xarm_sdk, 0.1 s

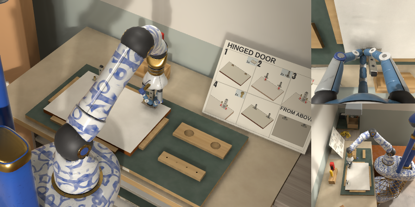R 538 94 72, -1 0 -100, 36 93 0, 4, tips 0 -10 146, 9 5 146, -9 5 146. Base. Camera -597 -817 1411, 57 46 -68, 65 -76 4
arm.set_servo_cartesian([538.1, 93.7, 72.3, -179.8, -0.7, 158.9])
arm.set_gripper_position(27)
arm.move_thumb(0.0, -9.7, 145.7)
arm.move_index(9.0, 4.9, 145.8)
arm.move_middle(-9.3, 5.3, 145.9)
base.move(0.0, 0.0, 0.0)

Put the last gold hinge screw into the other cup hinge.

arm.set_servo_cartesian([545.0, 94.8, 70.8, -180.1, -0.4, 158.9])
arm.set_gripper_position(0)
arm.move_thumb(0.0, -4.7, 143.5)
arm.move_index(1.8, 1.1, 142.0)
arm.move_middle(-2.3, 1.2, 142.0)
